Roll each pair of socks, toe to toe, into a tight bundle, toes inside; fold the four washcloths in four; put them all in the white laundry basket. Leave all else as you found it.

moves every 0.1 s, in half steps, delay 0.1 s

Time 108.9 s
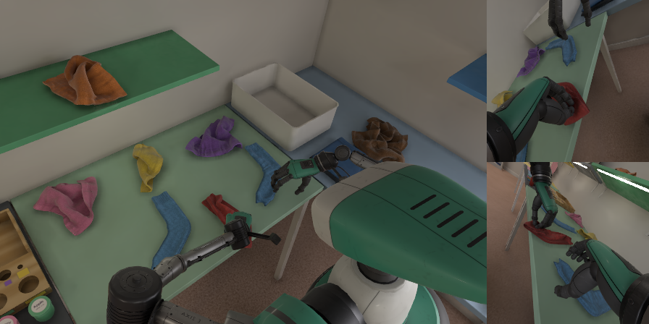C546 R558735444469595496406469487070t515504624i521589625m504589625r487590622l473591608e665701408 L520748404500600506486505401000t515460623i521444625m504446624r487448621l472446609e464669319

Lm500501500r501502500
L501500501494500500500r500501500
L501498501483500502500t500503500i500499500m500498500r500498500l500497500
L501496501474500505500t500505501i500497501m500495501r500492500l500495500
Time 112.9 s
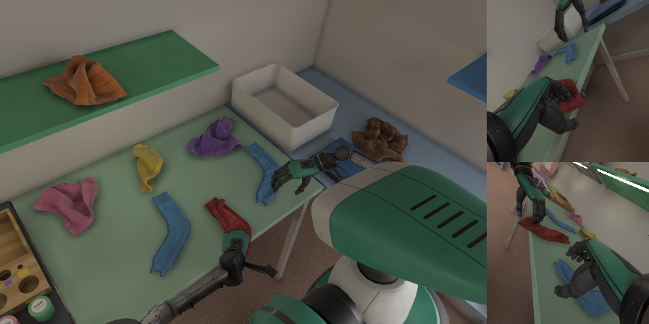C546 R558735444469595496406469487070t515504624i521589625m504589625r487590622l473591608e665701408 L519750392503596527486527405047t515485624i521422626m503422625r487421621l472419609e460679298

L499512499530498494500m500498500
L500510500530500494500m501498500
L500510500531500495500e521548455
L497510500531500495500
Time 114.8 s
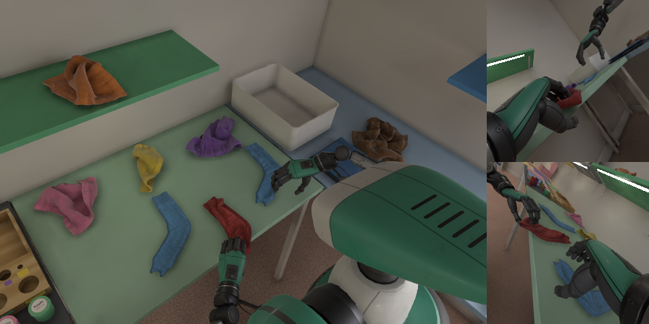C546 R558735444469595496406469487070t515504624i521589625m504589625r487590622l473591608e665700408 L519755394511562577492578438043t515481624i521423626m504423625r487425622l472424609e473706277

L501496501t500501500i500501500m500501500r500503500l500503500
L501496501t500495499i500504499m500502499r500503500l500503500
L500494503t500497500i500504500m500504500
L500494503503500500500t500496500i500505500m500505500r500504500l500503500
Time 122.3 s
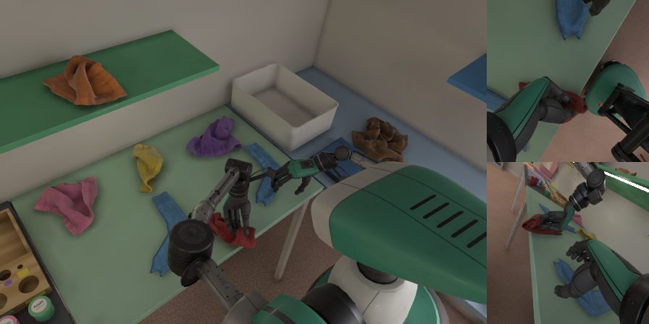C546 R558735444469595496406469487070t515504624i521589625m504589625r487590622l473591608e665701408 L522743407520565426516424437001t515465626i522448626m503450626r487452622l472451610e486674350

L500500500527500508500e467478473
L500498497534500510500
L499498496535500508500
L499498496535500508500
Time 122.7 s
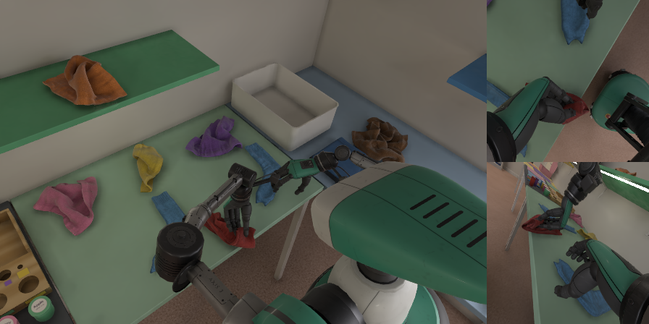C546 R558735444469595495406469487070t515504624i521589625m504589625r487590622l473591608e665701408 L522744407516579440520438424001t515465626i522448626m503449626r487452622l472451610e481670345

L502500496532498508500
L503500497532498508500
L500500497532500508500
L499500496532500508500e480488472
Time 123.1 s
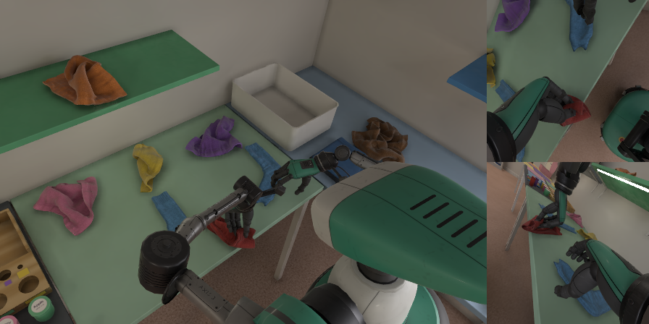C546 R558735444469595495406469487070t515504624i521589625m504589625r487590622l473591608e665701408 L522744407510592462524460411001t515465626i522447626m503449627r487452622l472451610e474668338

L500502494532500508500
L500504494532500508500
L500504494532500508500
L499504496532500508500
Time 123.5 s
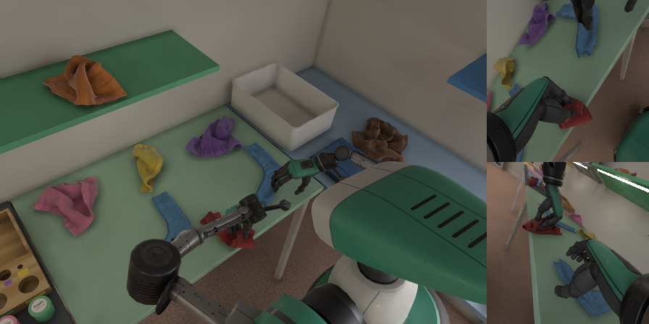C546 R558735444469595496406469487070t515504624i521589625m504589625r487590622l473591608e665700408 L521745407504599485526484405001t515465626i522447626m503449627r487452622l472451610e470666332

L500504494531500507500
L500504494531500507500
L500504497529500508500e493520484
L500502500520500506500t501484494i499509496m501504497r500498500l500498500
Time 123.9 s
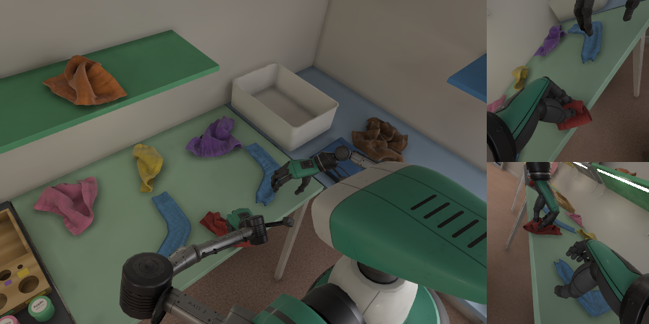C546 R558735444469595496406469487070t515504624i521589625m504589625r487590622l473591608e665701408 L521745407498600508526508404001t515464626i522447626m503449627r487452622l472451610e468670327

L500502503510500502500t500490497i499505498m501501498r500496500l499495500
L498502504504500502500t500500499i499495500m501493499r500490500l499487501
L497500506t500496499i499500499m501498499r500494500l500496499
L498500504503500500500t500502499i499495498m501493499r500492500l501492500
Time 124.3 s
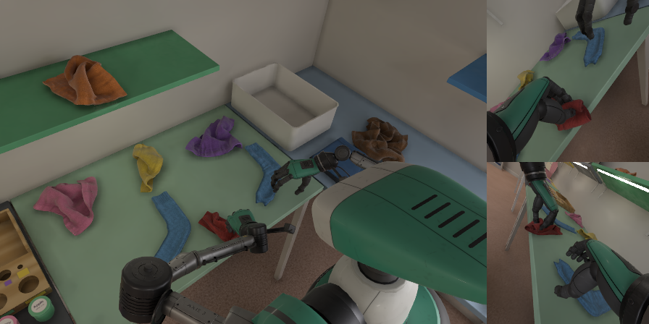C546 R558735444469595496406469487070t515504624i521589625m504589625r487590622l473591608e665700408 L521745408496599515526516405005t515464625i521443627m503444626r487446622l471443610e467672326

L498498504503500500500t500499499i500499498m501498499r500498500l501499499
L498498504503500500500t500505499i500493498m501492499r500493500l500493500
L498498504504500502500t500503499i500496499m500498500r500497500l500497500
L500500503t499509499i500493500m500494500r500493500l500493500
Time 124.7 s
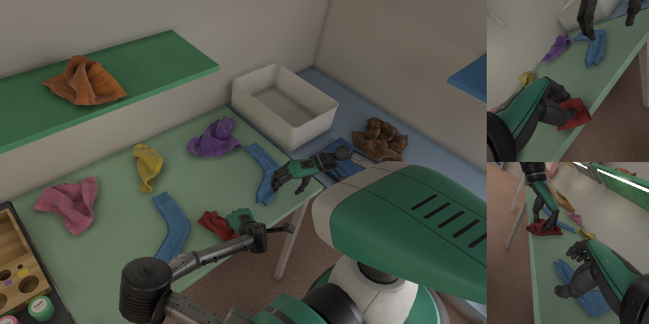C546 R558735444469595496406469487070t515504624i521589625m504589625r487590622l473591608e665700408 L521745409496598517526517405012t515466624i521439624m505438625r487440622l472438609e467672326

L500500503501500501500t499508499i500497501m499497500
L498498504503500500500t500510500i500496501m500495500r500494500l500494500
L498498504503500500500t500509500i500497501m500496500r500495500l500495500
L500500503503500500500t500508500i500496500m500496500r500496500l500495500
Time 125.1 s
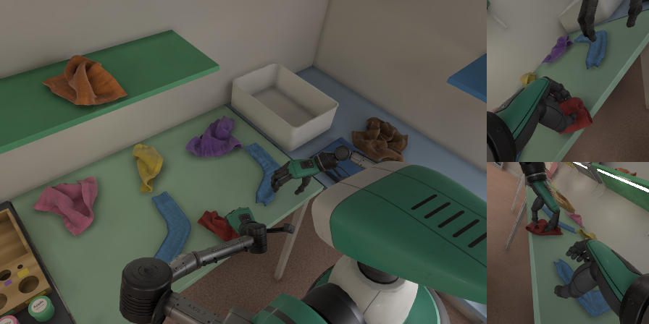C546 R558735444469595496406469487070t515504624i521589625m504589625r487590622l473591608e665700408 L520745410495598519525520405027t515475623i521433625m504434625r487433622l472431609e467673326

L500500503504500502500t500507500i500496500m500495500r500495500l500495500
L498498504i500496500
L498498504503500500500t501505500i500495500m500496500r500495500l500496500
L498498504503500500500t501504501i500497500m500497500
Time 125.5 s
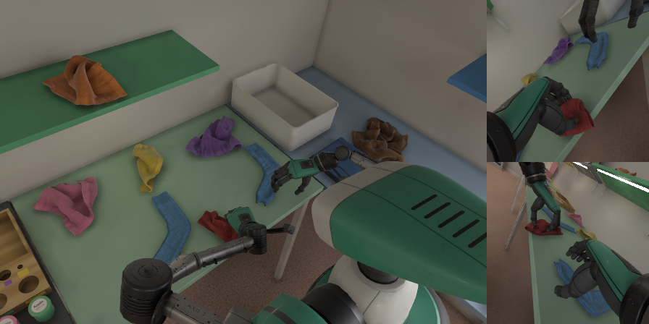C546 R558735444469595496406469487070t515504624i521589625m504589625r487590622l473591608e665700408 L520745411494598521525522406039t515483623i521429625m504428625r487428622l472426609e467674326

Lt501505501i500496500m500496500r500496500l500496500
L498498504503500500500t500503501
L498498504504498502500
L499498499511492506500t500499500
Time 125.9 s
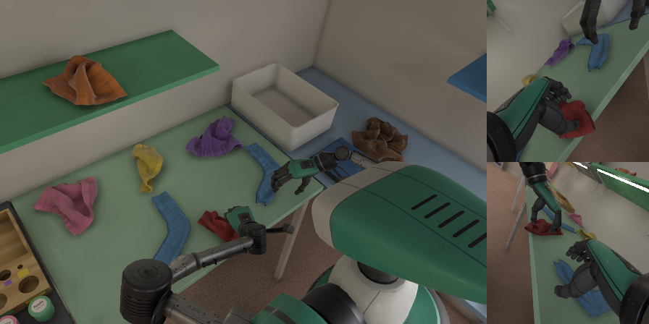C546 R558735444469595496406469487070t515504624i521589625m504589625r487590622l473591608e665700408 L520745412494597523525524406048t515488624i521424625m504424625r487423622l472422609e467674326

L500496494519486509500t500498500i500499500m500499500l500499500e507522507
L500496492524482511500t500497500
L502496493525482512500t500497500
L502496493525482512500t500497500
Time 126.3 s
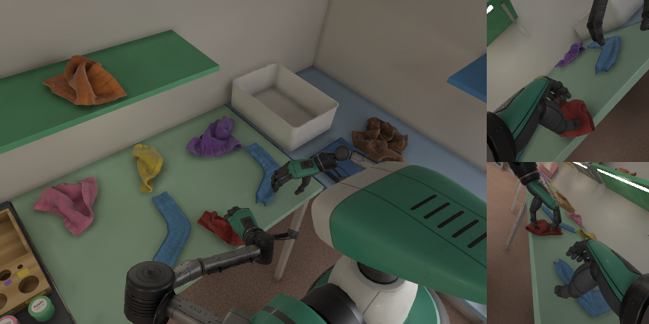C546 R558735444469595496406469487070t515504624i521589625m504589625r487590622l473591608e665701408 L519744411485592535533538414047t515486624i521423625m504423625r487423622l472421609e468678327

L502496493524482511500r501499500e519528520
L502496493524482511500
L502496493525482512500r500499500
L502498493525480512500
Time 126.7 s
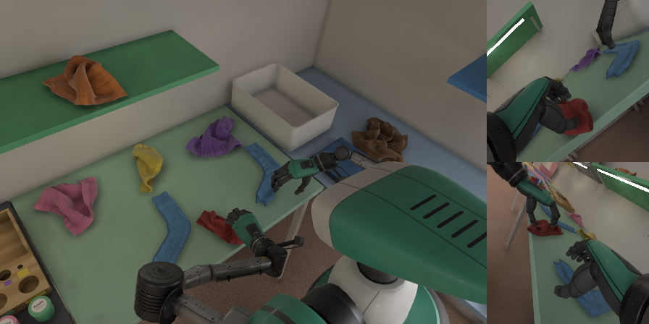C546 R558735444469595496406469487070t515504624i521589625m504589625r487590622l473591608e665701408 L519742410472583548540556427045t515483624i521423625m504423625r488422622l472421609e472684330

L500498494522482509500
L500498497514490506500
hold
hold
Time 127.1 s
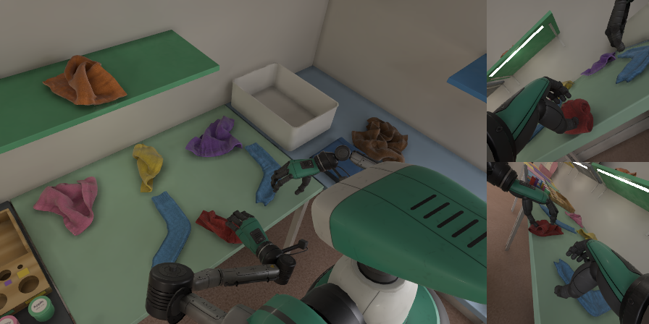C546 R558735444469595496406469487070t515504624i521589625m504589625r487590622l473591608e665701408 L519742409462574555543567439045t515483624i521423625m504423625r487422622l472421609e477691334

hold
L501502499r500503500l501503500
L502502496t500495500i500502500m500501500r500506500l501505500
L503504494501500501500t500498500m500502500r500502500l500501500
L502504496t500498500i500501500m500501500r500504500l500503500
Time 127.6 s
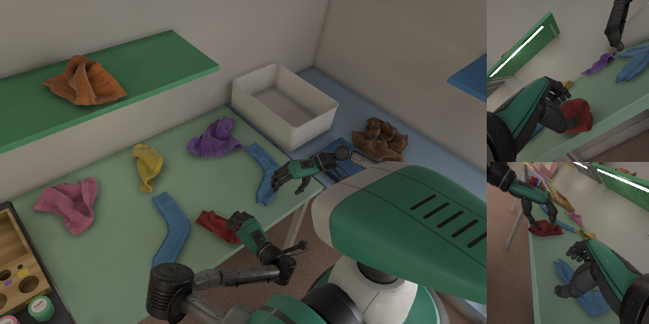C546 R558735444469595496406469487070t515504624i521589625m504589625r487590622l473591608e665701408 L519742409462574555542567439042t516481624i521424625m504423625r487426622l473424609e477691334

L503504497t500494500i500503500m500502500r500503500l500503500
L502504496t499496500i500504500m500504500r500505500l500504500e504498504
L502504496501500501500t499496500i500505500m500505500l500504500
L502504496t500497500i500505500m500505500r500504500l500505500
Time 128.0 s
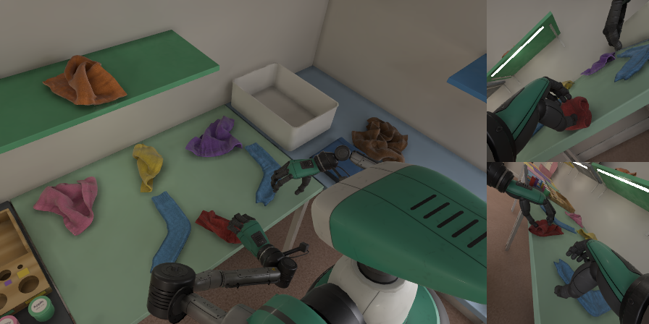C546 R558735444469595496406469487070t515504624i521589625m504589625r487590622l473591608e665700408 L520743408461574556542568440034t515476624i521428625m504427625r487430622l472427609e477692334

L503504494t500496500i500504500m500505500
L503504497i500505500m500505500r500504500l500504500
L503504497503500500500t500497500i500505500m500505500
L503504497i500501500m500501500r500504500l500503500
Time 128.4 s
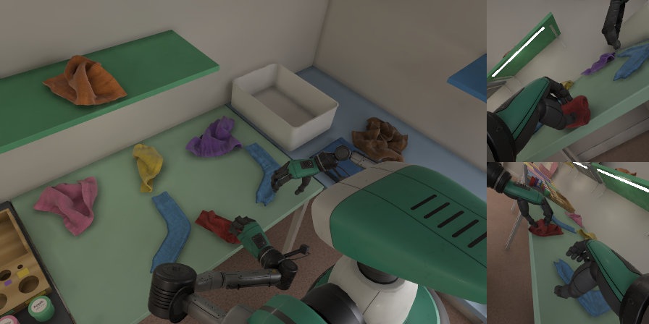C546 R558735444469595496406469487070t515504624i521589625m504589625r487590622l473591608e665700408 L520744407461573556542568440024t515472624i521434625m504433625r487434622l472433609e478692334

L502502496t500493498i500503499m500502499r500504500l500504500
L502502496t501487497i500506498m500503499r500504500l500504500e500512492
L501502499489500494500t501487496i500507498e492516480
L499500501479500487500t501492498
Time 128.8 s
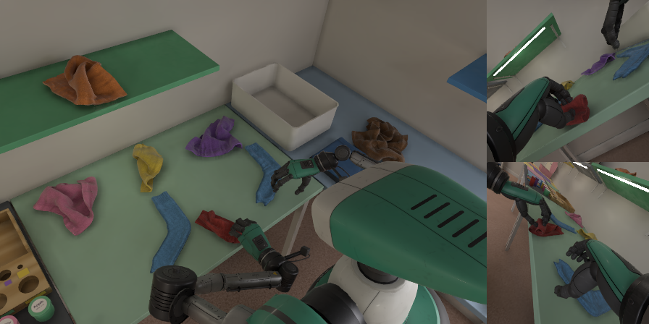C546 R558735444469595496406469487070t515504624i521589625m504589625r487590622l473591608e665700408 L521745406461573556542568440010t516463622i521439624m504436624r487439622l472437609e478694334

L496498504477500484500t500495499i500503500m500502500r500501500l500501500
L497498506475500482500r500501500l500501500
L498500504474500484500i500504500m500503500r500502500l500502500
L498500504474500484500t500495499i500505499r500503500l500503500
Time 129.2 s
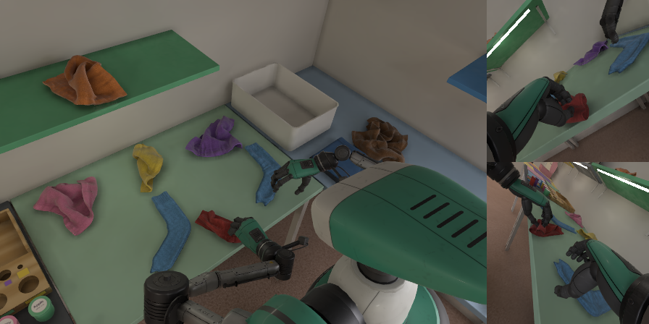C546 R558735444469595496406469487070t515504624i521589625m504589625r487590622l473591608e665701408 L521745407471586541550551429005t516460622i521440625m504438624r487440622l472438609e475694330

L498500504475500482500m500503500e490484495
L496500504475500482500t500497499r500502500l500502500
L496500504475500482500t500499500i499503500r500502500l500502500
L497500506474500484500t499501501i500502500m500501500
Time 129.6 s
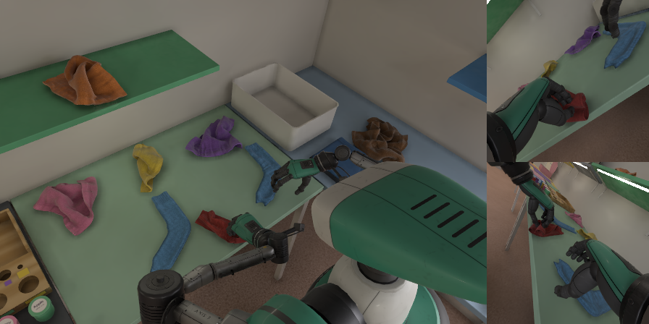C546 R558735444469595496406469487070t515504624i521589625m504589625r487590622l473591608e665700408 L520746407483595524555530422005t516460622i521441625m504440625r487443622l472441609e473691329

L497500506475500485500t499502501i500501500
L498500504478500485500r500502500l501501500e497488503
L499500501486500488500m500501500l500501500
Lt500501500
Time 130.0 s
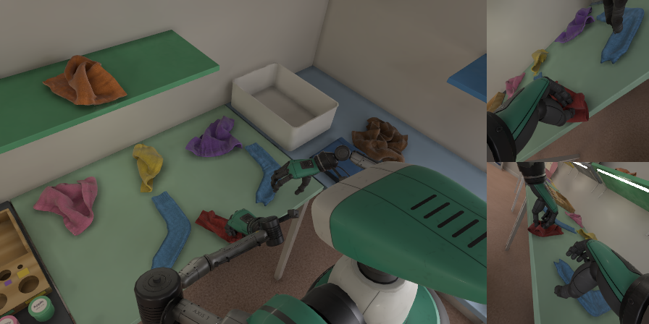C546 R558735444469595496406469487070t515504624i521589625m504589625r487590622l473591608e665700408 L520746408494600508557510419007t515463624i521441625m504440625r487445622l472443609e473689329

Ll500501500
hold
L500500500497500500500
L501500501489502494500
L503498503479504487500
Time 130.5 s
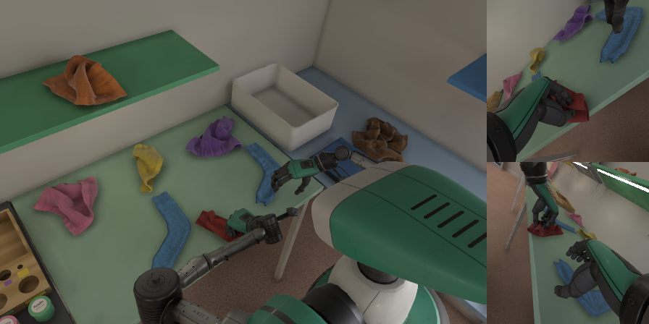C546 R558735444469595496406469487070t515504624i521589625m504589625r487590622l473591608e665700408 L520746407496600506557508418008t515464624i521441625m504441625r487446622l472444609e472688329

L503496503474504484500t500501500i500499500m500499500r500498500l500498500
L501496504474506484500t500503500i500498500m500498500r500494500l500494500
L501496504474506484500t500504500i500497500m500497500r500492500l500494500
L503496503474504484500i500497500l500493500
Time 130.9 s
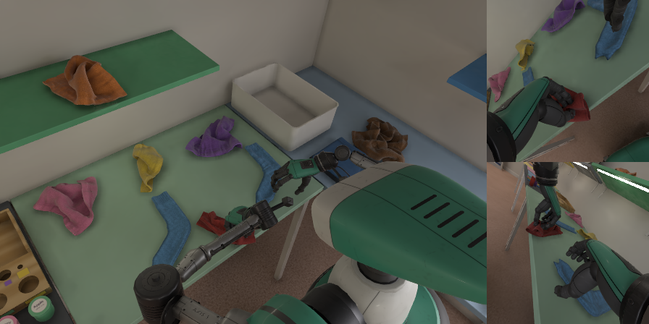C546 R558735444469595496406469487070t515504624i521589625m504589625r487590622l473591608e665700408 L521746408506599489554487417010t515465624i521440625m504440625r487444622l472442609e473687330

L503496503474504484500m500498501
L503496503475504485500t500503501i500496501m500496501r500496500l500495500
L504498496486506491500i500496501
L505502490499506499500t500503501i500495501m500495500r500497500l500497500
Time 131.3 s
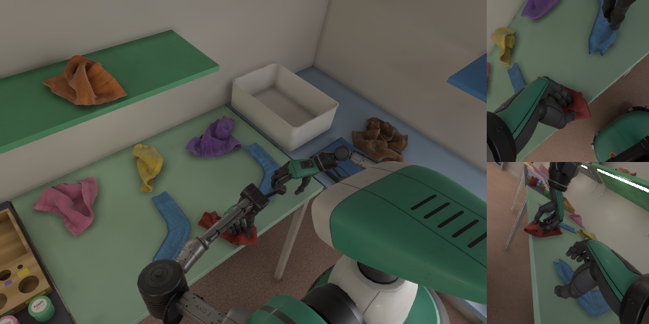C546 R558735444469595496406469487070t515504624i521589625m504589625r487590622l473591608e665700408 L522745408518594470549465420017t515469624i521437625m504437626r487437622l472435609e475687333

L506502486504506502500t500503500i500495500m500495500r500497500l500497500
L506500486506506503500t500501500r500499500l500499500
L508500488506506503500t500504500i499494500m500494500r500496500l500496500
L506502489506506503500t500502500i499496500m500497500r500498500l500498500
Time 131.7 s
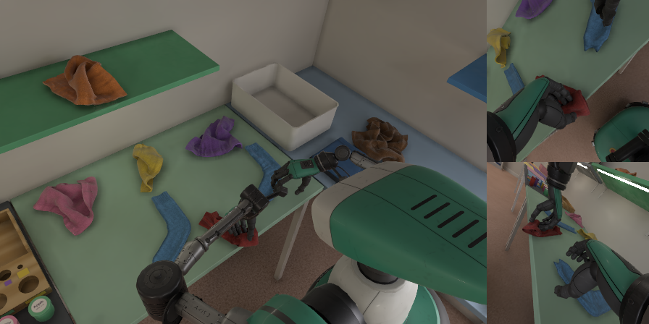C546 R558735444469595496406469487070t515504624i521589625m504589625r487590622l473591608e665700408 L523745405516594470545466417026t515472625i521432626m504432626r487433622l472431609e474687332

L505502487504506502500t500506499i500494499m500494499r500495500l500495500
L506500486504508502500t500503500i500497500m500497500r500498500l500498500
L505500487504508502500t500506500i500494500m500494500r500495500l500495500
L508500488506506500500i500495500m500495500r500496500l500496500
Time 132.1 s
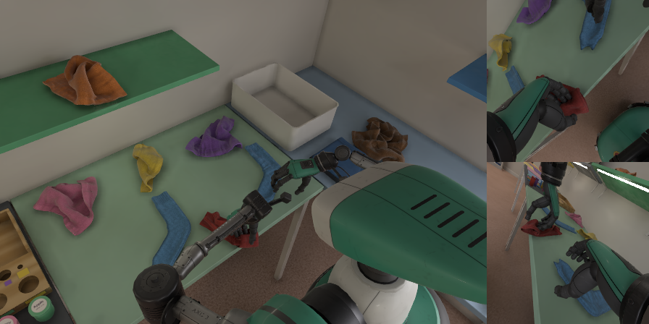C546 R558735444469595496406469487070t515504624i521589625m504589625r487590622l473591608e665700408 L524745403513595473541470414036t515477624i521426625m504426625r487429622l472427609e472687330

L508502488507506502500t500505500i500494500m500493500r500495500l500494500
L505502487506506503500
L505500487504506502500t500505500i501495500m500494500r500495500l500496500
L506500486504506502500l500497500
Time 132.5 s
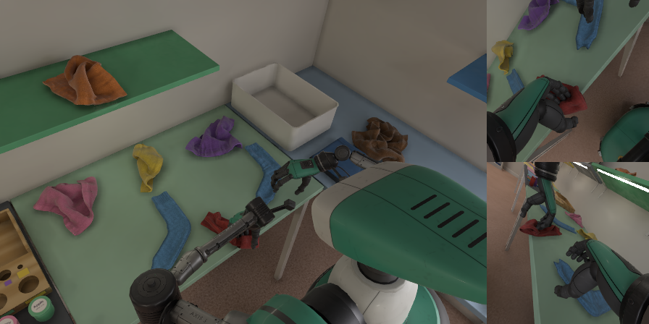C546 R558735444469595496406469487070t515504624i521589625m504589625r487590622l473591608e665700408 L525745401510597477538475411047t515482625i521420625m504420625r487424622l472421610e471687327

L506502486504506502500t501505500i501496500m500495500r500495500l500496500
L506502489504506502500
L504500493501504501500i500499500
Lt500501500i500501500m500500501
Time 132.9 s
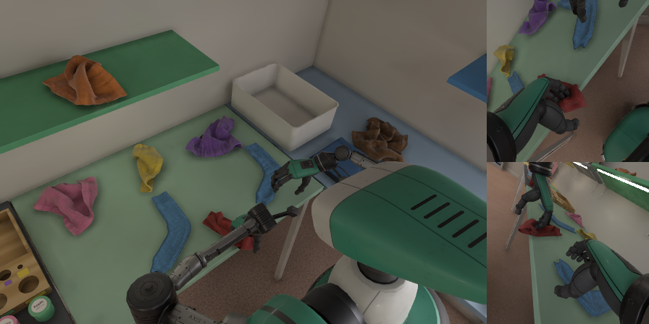C546 R558735444469595496406469487070t515504624i521589625m504589625r487590622l473591608e665700408 L527745398508598480534479408057t515487625i521415625m504415625r487419622l472417610e470688325

Li500502500m500501501
L500502500500500500500i500503500m500502501
Lm500503500
Li500503500
Lm500502500
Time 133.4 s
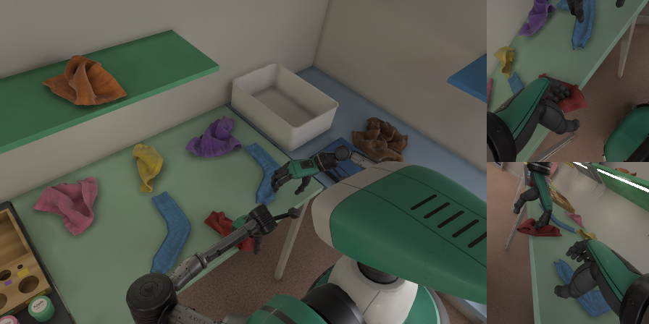C546 R558735444469595496406469487070t515504624i521589625m504589625r487590622l473591608e665700408 L527745398507598480533479408056t515488625i521417625m504417625r487418622l472416610e470688325

L500500500500500500500
L499504499510500505500
L500508497521500508500
L502510493528500509500
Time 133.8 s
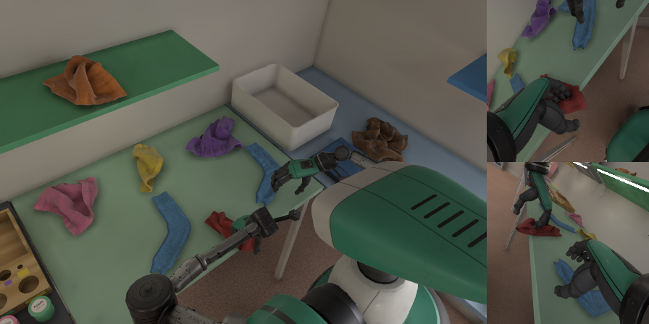C546 R558735444469595496406469487070t515504624i521589625m504589625r487590622l473591608e665700408 L527745398505599485534484407054t515488625i521419625m504419625r487418622l472416610e470688324

L500510494529500508500i500500501
L502510496528500509500
L502510496528500509500i500499501
L502512496528498509500
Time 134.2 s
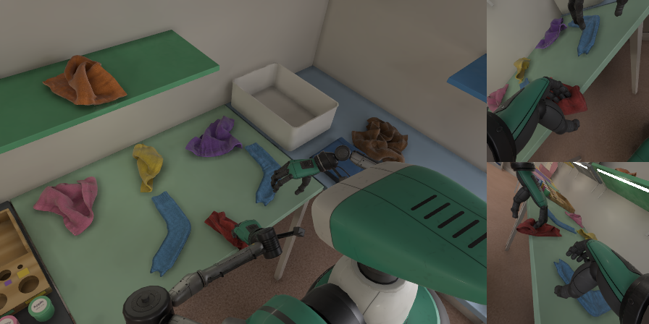C546 R558735444469595496406469487070t515504624i521589625m504589625r487590622l473591608e665700408 L527747398498600506534507406053t515488625i521420626m504419625r487418622l472416610e469691320

L502512496529498511500e500518486
L502512496529500511500
L500512497528500509500i500499499m500499500
L500512497528500509500m500498500
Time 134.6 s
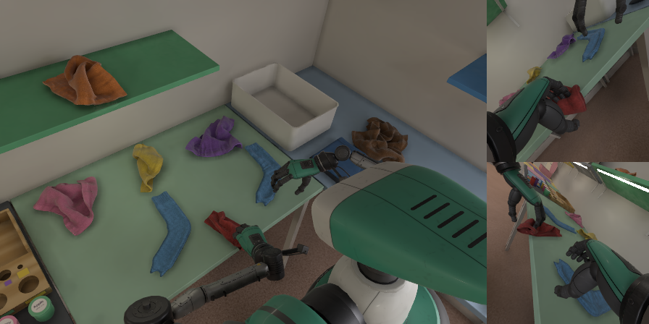C546 R558735444469595496406469487070t515504624i521589625m504589625r487590622l473591608e665701408 L527749397490596527533529410054t515488625i521419626m504419625r487418622l472416610e469695316

L500512500528500509500
L500512500528500509500
L499512501529500508500e509520492
L499512501531500510500i499500500m500500501e510520496
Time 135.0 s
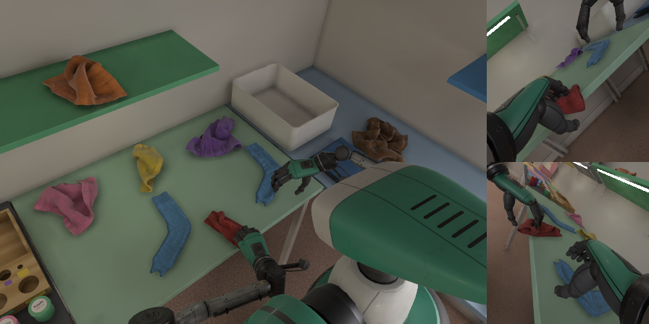C546 R558735444469595496406469487070t515504624i521589625m504589625r487590622l473591608e665701408 L527751398483587546530549418055t515488625i521418625m504417625r487418622l472416610e471700313

L499512501529500511500
L499512501528500509500
L500510503528500509500i500501500m500501500
L500512503528498509500
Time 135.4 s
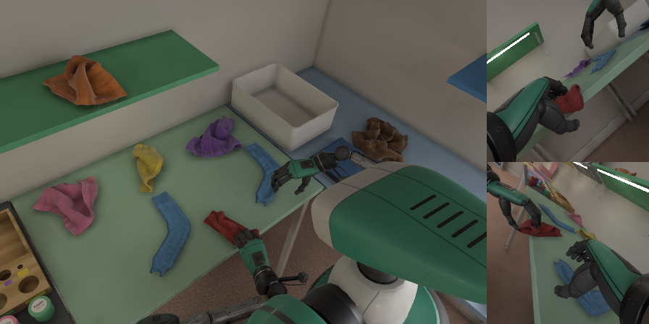C546 R558735444469595496406469487070t515504624i521589625m504589625r487590622l473591608e665701408 L526753399477574563525567430055t515488625i520418625m504417626r487418622l472416610e473705312

L499512501528498509500
L500508500520500506500
Li501501501
hold
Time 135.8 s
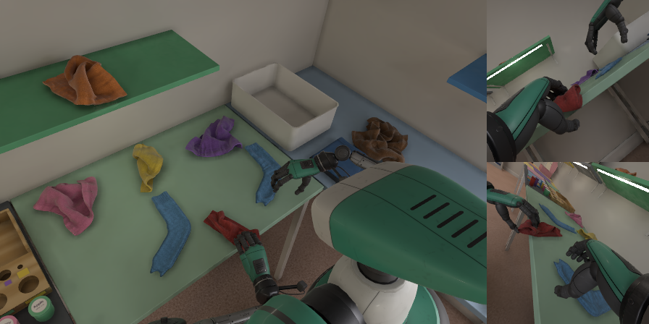C546 R558735444469595496406469487070t515504624i521589625m504589625r487590622l473591608e665701408 L526754399473561574521579442055t515488625i520418625m504418626r487418622l472416610e476709312

Lm500501499
Lt500498500i500502500m500503500r500502500l501501500
L499498501t500497500i500501500m500501500r500505500l501505500e498494507
L499496501t500493499i500503499m500502499
L500496503t500497500i500504500m500504500l500502500
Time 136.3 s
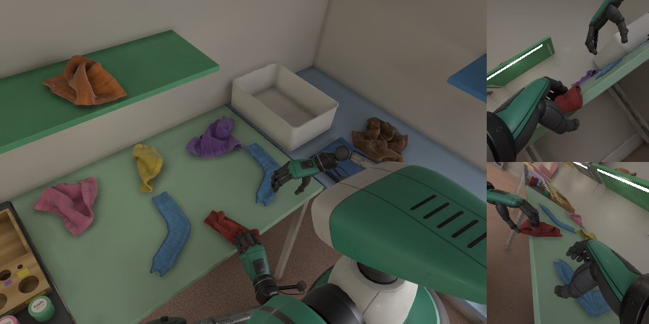C546 R558735444469595496406469487070t515504624i521589625m504589625r487590622l473591608e665701408 L526754399473561574521579442052t515486625i521418626m504419626r487421622l473419610e476709312

L500496503t500496500i500505500m500505500r500504500l500503500
L499494501t500497500i500505500m500505500
L499494501t500496500i500506500m500505500r500505500l500503500
L500496500t500496500i500506500m500505500l500503500
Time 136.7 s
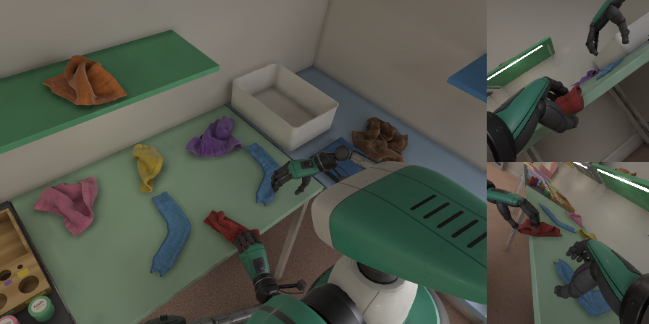C546 R558735444469595496406469487070t515504624i521589625m504589625r487590622l473591608e665701408 L526753400473561574521579442042t515481624i521423626m504423625r487425622l473423610e476709313

L500496500t500497500i500506500m500505500r500505499l500503500
L499496501t500496500i500506500m500505500l500503500
L500494503t499496500i500507500m500505500r500505500l500504500
Lm500505500r500504500
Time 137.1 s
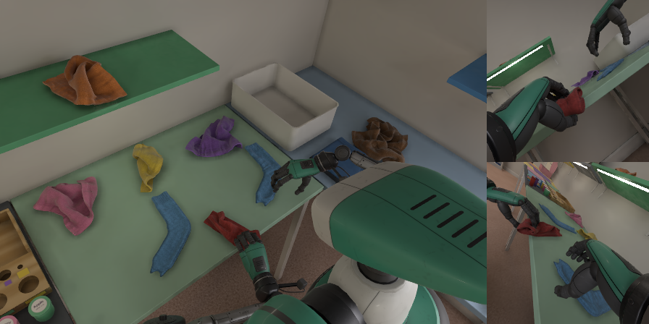C546 R558735444469595496406469487070t515504624i521589625m504589625r487590622l473591608e665701408 L526752400473561574521579442033t516477624i521429626m504429626r487430621l473427610e476708313

L499496501t500496500i500507500m500506500r500505500l500504500
L499494501499500501500t500496500i500506499m500506500r500504500l500505500
L499494501t500496500i500507499m500506499r500505500l500505500
L500496500t500495500m500506499r500504500l500506500
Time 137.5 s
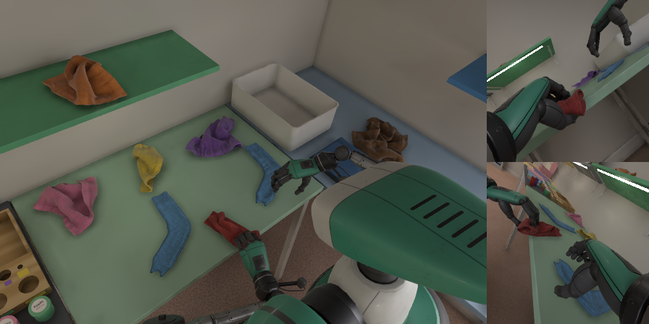C546 R558735444469595496406469487070t515504624i521589625m504589625r487590622l473591608e665701408 L526751401473562574521579442022t515473624i521436626m504435626r487436622l472432610e475708313

L500496500t500495500i500506500m500506500r500505500l500506500
L500494503t500495500i500505500m500505500r500504500l500506500
L500494503t500494500i500507500m500506500r500505500l500506500
L499496501t500494499i500508499m500507499r500505500l500506500
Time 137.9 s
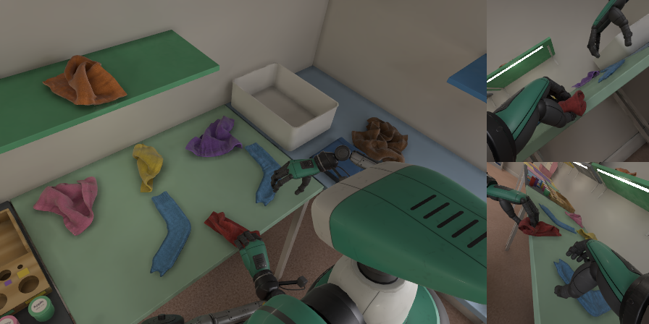C546 R558735444469595496406469487070t515504624i521589625m504589625r487590622l473591608e665701408 L526750401473562574521579442013t515469625i521440626m504440626r487441622l472439610e475707313

L499496501t500493499i500508499m500507499r500506500l500506500
Lt499496499i499509499m500507499r500506500l500506500
Lt499497499i499504499m500508499r501506500l500506499
Lm500508498r501506500l501505499
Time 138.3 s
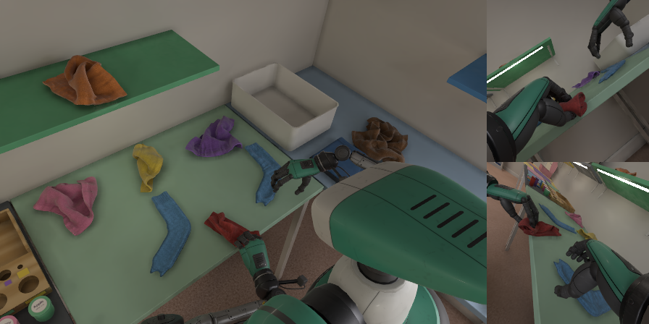C546 R558735444469595496406469487070t515504624i521589625m504589625r487590622l473591608e665701408 L526749401473562574521579442009t515469625i521444627m504444627r487448622l472447610e475707313

L500500500t500495499i500503499
Lt500489497i500509497m501504497
Lt501483496i499512497m501505497
Lt501480494i499513496m501506497
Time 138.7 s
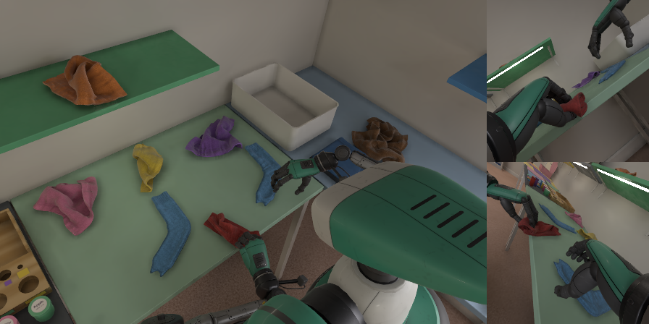C546 R558735444469595496406469487070t515504624i521589625m504589625r487590622l473591608e665701408 L526749401473562574521579442008t516469625i522445626m503446627r488452622l473451609e475707313

Lm501507497
Lt501481494i499513495
Lm501508496
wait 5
L499500499496500498500
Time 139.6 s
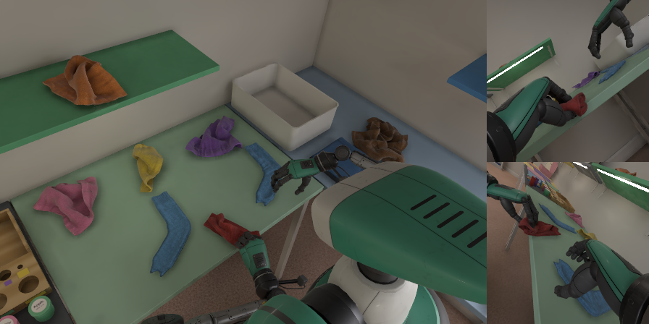C546 R558735444469595496406469487070t515504624i521589625m504589625r487590622l473591608e665701408 L526749401473562574521579442006t516467625i522446627m504446627r488452622l473451609e475707313

L500496497493500496500
L500494497492502497500
L499496499489500497500
L497494500482498492500
